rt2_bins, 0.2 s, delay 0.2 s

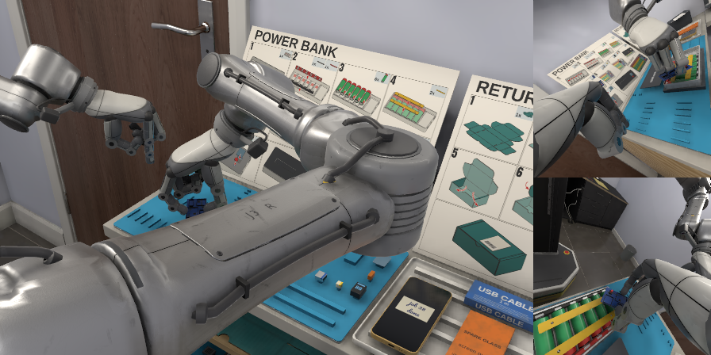R 578 74 64, 0 2 -100, -62 78 1, 14, tips 16 30 122, 18 71 124, 7 49 68, -11 46 60. L 630 246 82, 19 -18 -97, -72 65 -26, 0, tips 22 -47 87, 19 -51 134, 6 -47 80, -11 -43 72. Base. Camera 65 -489 604, 66 53 -53, 63 -78 0

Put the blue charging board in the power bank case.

0 129 92 125 129 128 86 255 128 128 128 128 128 128 128 128 128 128 128 128 128 128 128 128 128 128 255 128 128 128 128 128 128 128 128 128 128 128 128 128 128 128
